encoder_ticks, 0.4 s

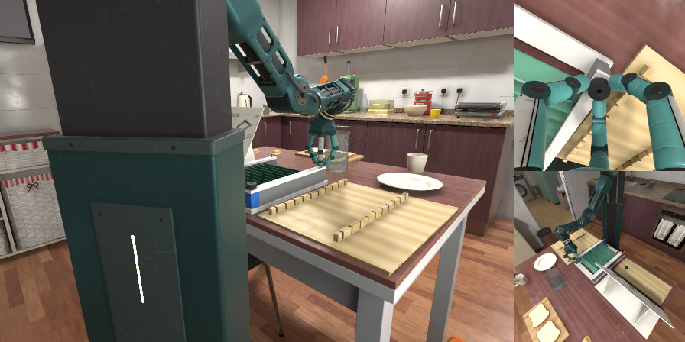R joints 31 38 60 40 -96 95, 549 -199 88, 0 -1 -100, -51 -86 0, 26, tips 0 -22 152, 18 11 152, -18 10 153. Torso joints 708. Base. Camera -450 -238 322, 93 25 -26, 26 -97 -2
2399,2483,2732,2504,955,3131,26,0,-22,152,18,11,152,-18,10,153,708,0,0,2048

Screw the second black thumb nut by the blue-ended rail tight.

2399,2471,2757,2502,977,3180,9,0,-17,151,10,6,149,-8,5,149,708,0,0,2048
